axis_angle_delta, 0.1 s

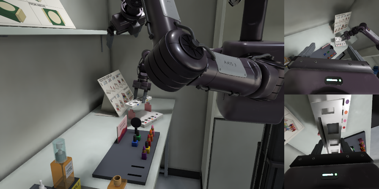R 558 -367 159, 14 21 -97, -92 39 -4, 58. L 510 67 544, 43 -65 -62, -63 -71 31, 110. Base. Camera 265 804 559, 22 -93 -29, -97 -23 0

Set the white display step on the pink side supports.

right position: 0.6 -4.7 -1.4; rotation: 0.42 0.73 -0.54 2.3; gripper: 5.1
left position: 0.0 0.0 0.0; rotation: -0.72 -0.69 -0.10 0.1
base: 0.0 0.0 0.0
